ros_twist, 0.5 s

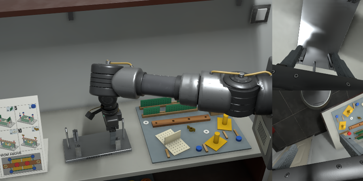R 380 -57 451, 0 0 -100, 0 100 0, 110. L 366 654 58, -1 2 -100, 96 27 0, 78. Base. Camera -711 528 1066, 81 1 -59, 1 -100 -1

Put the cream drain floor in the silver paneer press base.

right_twist: {linear: {x: -0.001, y: 0.000, z: 0.000}, angular: {x: 0.00, y: 0.00, z: 0.00}}
right_gripper: {position: 0.110}
left_twist: {linear: {x: 0.005, y: -0.031, z: 0.000}, angular: {x: 0.00, y: 0.00, z: 0.00}}
left_gripper: {position: 0.078}
cmd_vel: {linear: {x: 0.000, y: 0.000}, angular: {z: -0.004}}
